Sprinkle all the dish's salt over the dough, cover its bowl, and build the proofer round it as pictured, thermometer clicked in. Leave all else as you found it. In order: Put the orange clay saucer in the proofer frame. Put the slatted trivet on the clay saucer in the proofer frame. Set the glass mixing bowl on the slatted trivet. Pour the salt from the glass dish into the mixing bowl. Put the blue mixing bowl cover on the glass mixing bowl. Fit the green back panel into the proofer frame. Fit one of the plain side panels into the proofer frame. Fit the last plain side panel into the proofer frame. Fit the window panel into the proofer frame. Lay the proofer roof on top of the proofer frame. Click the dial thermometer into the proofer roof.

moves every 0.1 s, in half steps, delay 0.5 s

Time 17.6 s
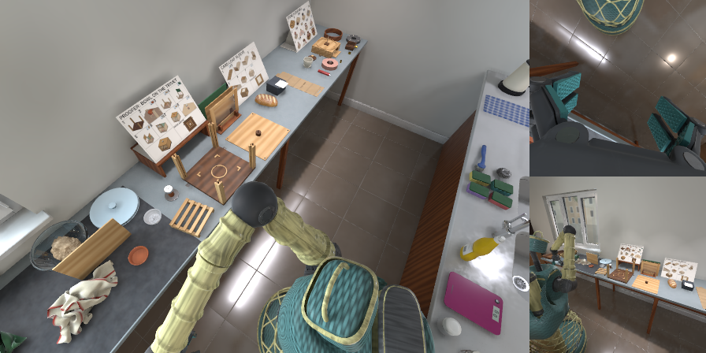C557 R438761236500600500477500403112e498639318

hold
R492504508
R481508522
R466514541
R452520557
R441524570e470524542
R433526575e466528548
R433528579e469528546
R433528579e470528542
R433528577e472530541
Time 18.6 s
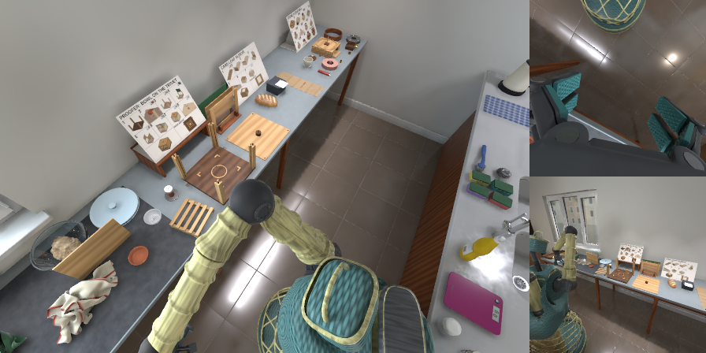C557 R431764244501600500477500403112e495641322

R433528577e473530539
R433528579e472532541
R433526577e473534539
R433526577e473536537
R433528577e473536535
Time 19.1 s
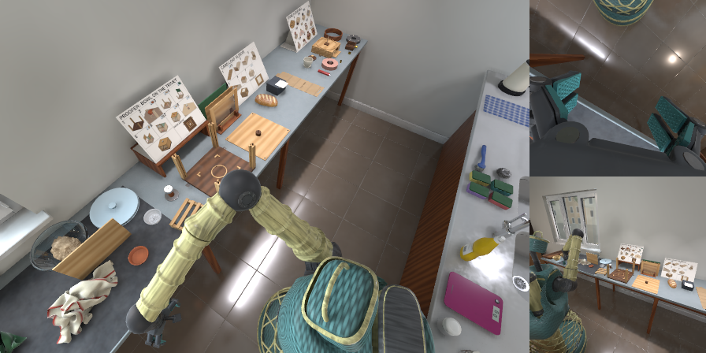C557 R413771264501600500477500403112e486649335

R433528577e473538535
R433528577e473540535
R433526577e474542533
R435526577e474544531
R433528575e473546529
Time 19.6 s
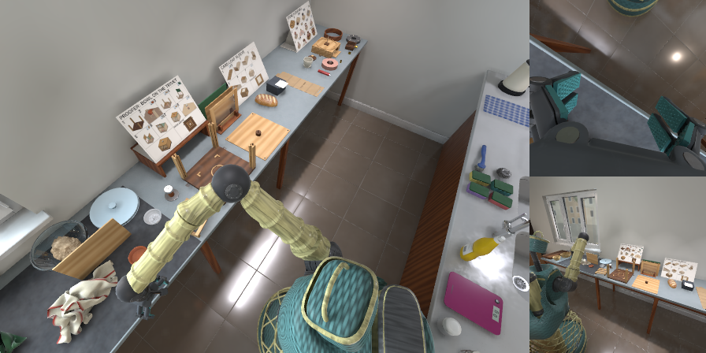C557 R395779285501600500477500403112e478659347

R433528577e473546527
R433528577e472548524
R435530575e472552522
R436534573e471556518
R441538568e472556516
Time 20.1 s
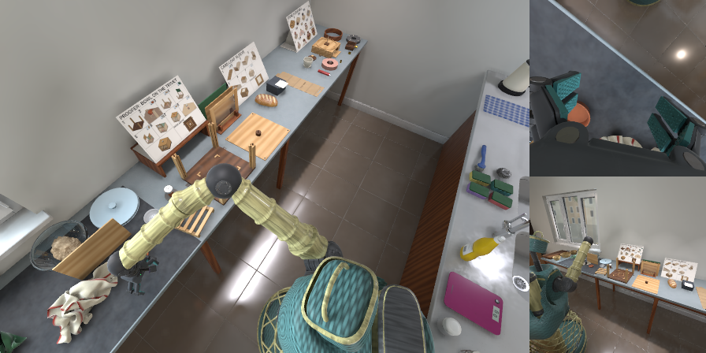C557 R376786306501600500477500403112e470672356

R451536554e475548511
R466530539e482536506
R481518520e491520502
R492506506e498508501
hold
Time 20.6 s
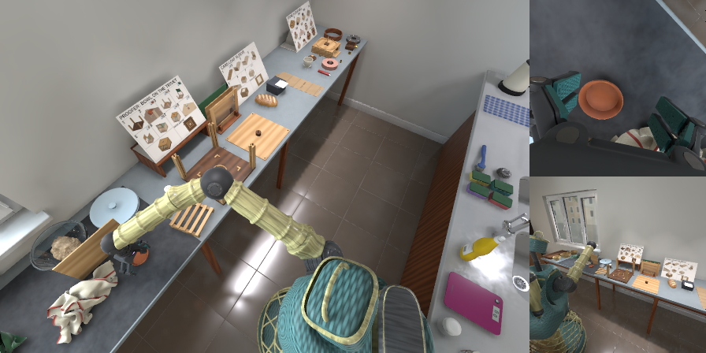C557 R359795326501600499477500403112e462687362

hold
hold
R500500500
R500502498
R506512491
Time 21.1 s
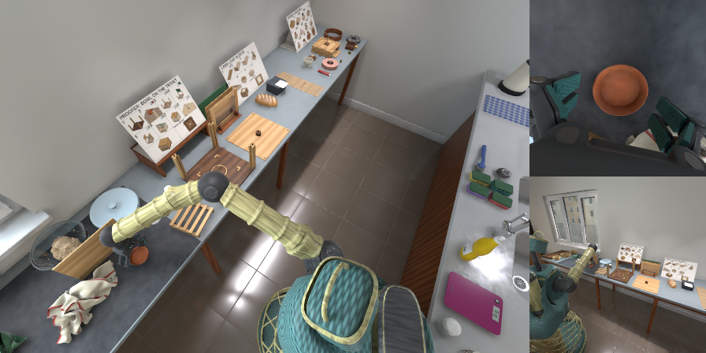C557 R354800332501600500477500403112e459693363

R508522485
R507530489
R501532496
R500520500
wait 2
R500498498500500500474
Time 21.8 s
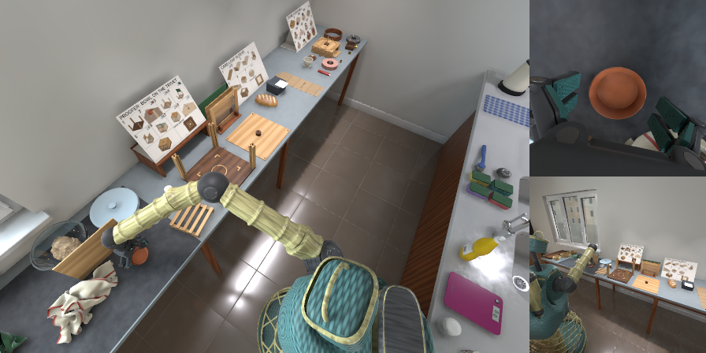C557 R355803330500600500477500403112e458693362

hold
hold
hold
R500502500
hold
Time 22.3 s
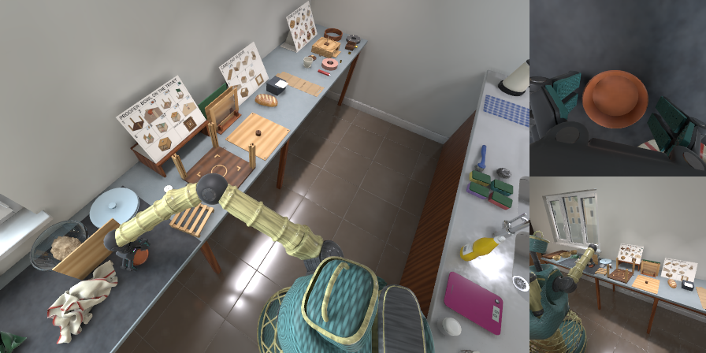C557 R355806330500600500477500403112e458694362

R500500500500500500494
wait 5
R500496500e500494502
R500486500e500486502
R500474500e501474502
R500464498e502466500
R500454498e502456500
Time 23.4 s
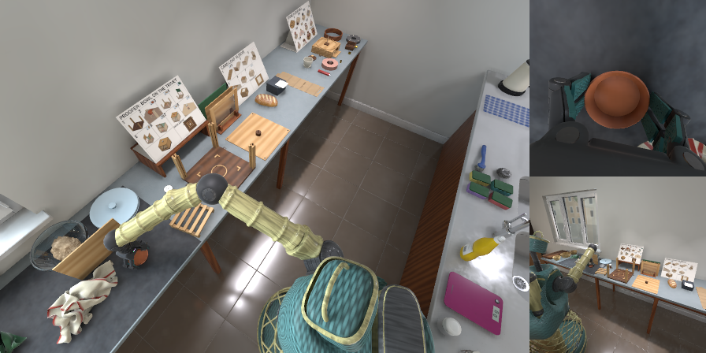C557 R355806330500600500477500403091e458695362

R500448500e502452499
R500444500e504450499
R502452499e502456500
R500458500e502458500
R500462500e500460500
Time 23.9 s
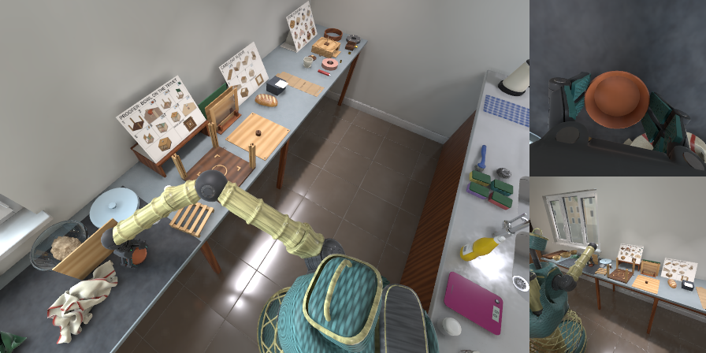C557 R355799330500600500477500403091e458687362

R500460500e500460500
R500456498e502458500
R500458498e502458500
R500458500e500458500
R500460500e500458500
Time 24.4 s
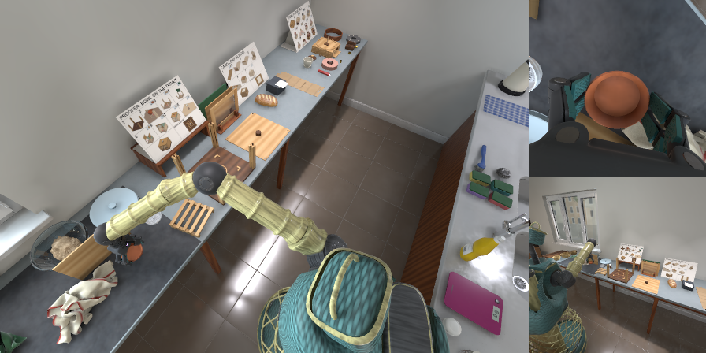C557 R355786330500600500477500403091e458675362

R500456500e500456500
R502456499e502456500
R500456498e502458500
R500460500e500460500
R500458500e500458500
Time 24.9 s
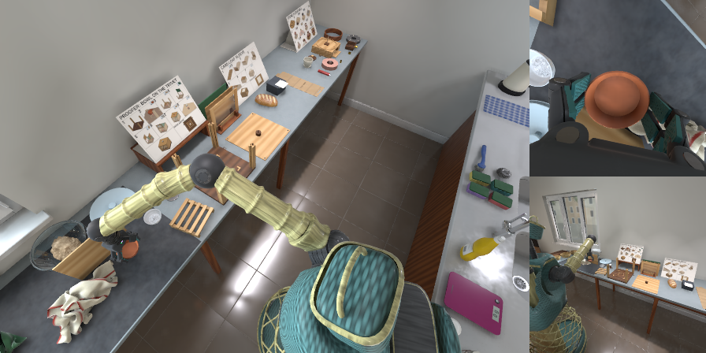C557 R355775330500600500477500403091e458664362

R500458500e500458502
R500454498e502456500
R500456500e500458500
R500460500e500458500
R500458500e500456500
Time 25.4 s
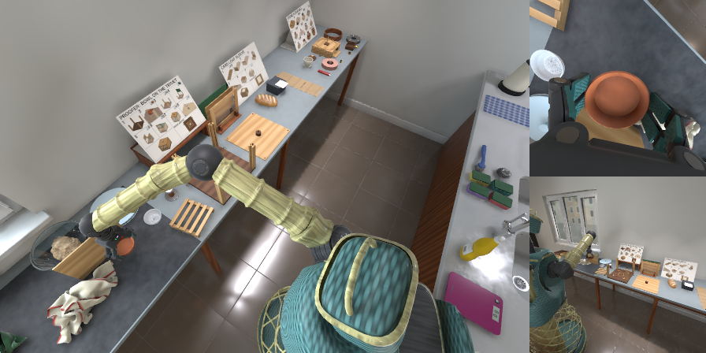C557 R355764330500600500477500403091e458653362

R500458498e500456500
R500464498e498460501
R500474498e498470501
R500484500
hold
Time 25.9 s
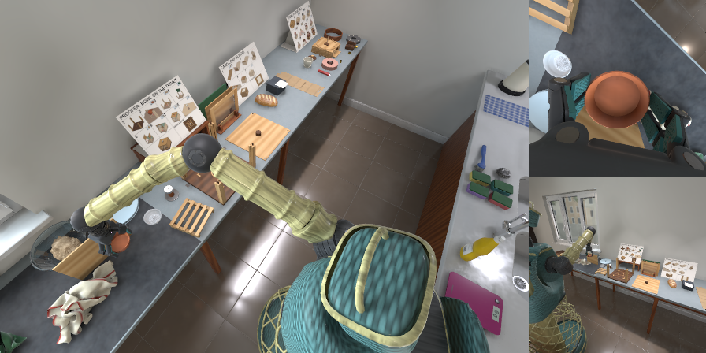C557 R355752330500600500477500403091e458641362

hold
hold
hold
hold
B500500498
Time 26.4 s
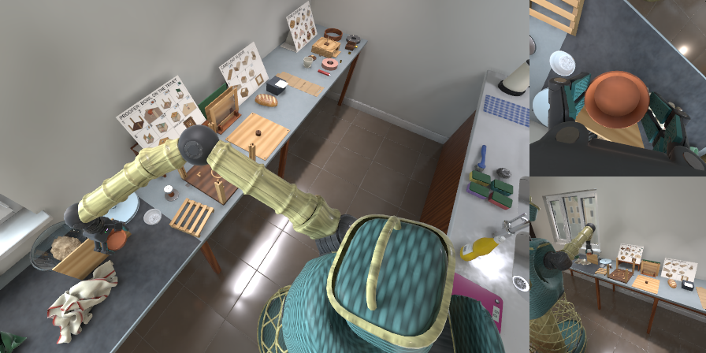C557 R355747330501600500477500403091e458635362

B500500486
B500500468
R503496505 B500500452
R504498507 B500500444
R503498505 B500500443
B500500449
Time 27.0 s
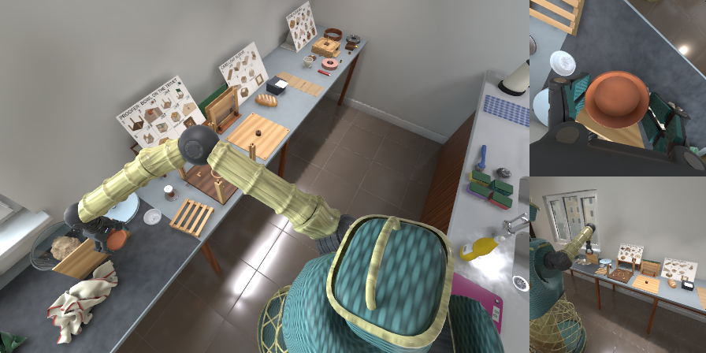C557 R355747331501600500477500403091e459635364

R499498496502500500500 B500500463
B500500482
R497498493
R496498493
hold
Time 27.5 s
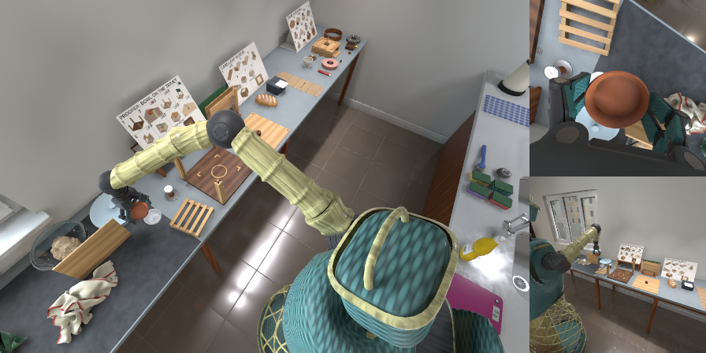C557 R373746371500600499459499409091e482635384

hold
hold
hold
hold
R511506513
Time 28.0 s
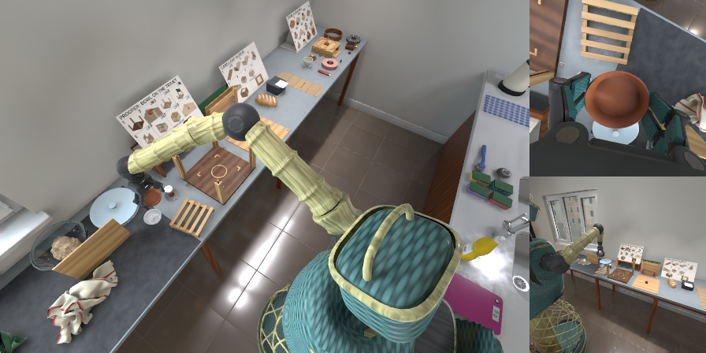C557 R378746379500600500455500411091e486634386

R524516530
R540528550
R551536563
R556540570e539510552
R559542573e541514553
